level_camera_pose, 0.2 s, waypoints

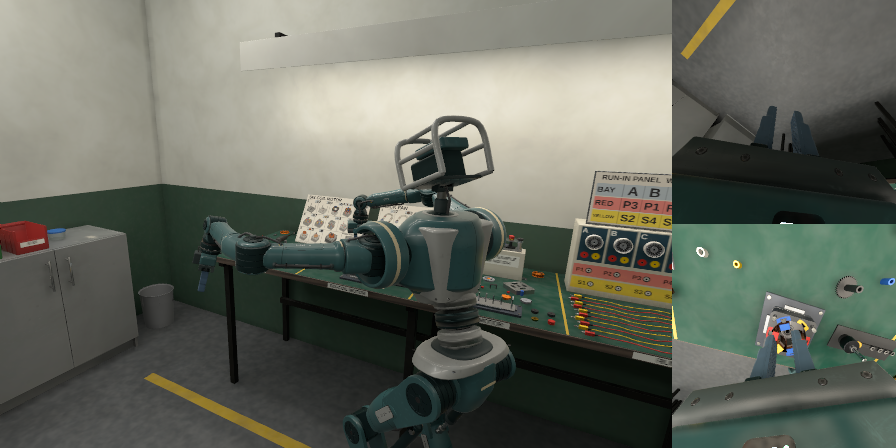R 114 483 1561, -1 100 2, 100 1 3, 22. L -431 482 1106, -26 96 -4, 27 3 -96, 22. Base. Camera 611, 0 23 97, 100 -2 0
R528621640499600502600501503022 L392621526474596496527503404022 B500500500

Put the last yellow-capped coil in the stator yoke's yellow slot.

R528621641499600500600501504022 L392621526474597495528502404022 B515514515
